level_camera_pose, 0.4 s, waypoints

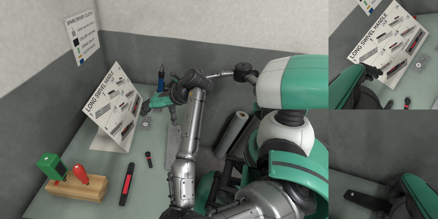R 88 642 932, -50 86 8, 9 -4 99, 22, tips 16 21 106, 17 73 108, 6 44 75, -10 40 67, -22 39 60. L 22 400 402, 0 100 0, 88 0 -48, 96, tips 15 12 123, 21 -106 124, 4 -106 125, -13 -107 122, -28 -104 102. Base. Camera 661, 6 67 74, 100 -9 0
R522661483450586508509496599022t500500500i500500500m500500500r500500500l500500500 L505600351500600500588500452096t500500500i500500500m500500500r500500500l500500500 B500500500

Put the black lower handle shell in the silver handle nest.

R519663483450586508509496599023t500499500
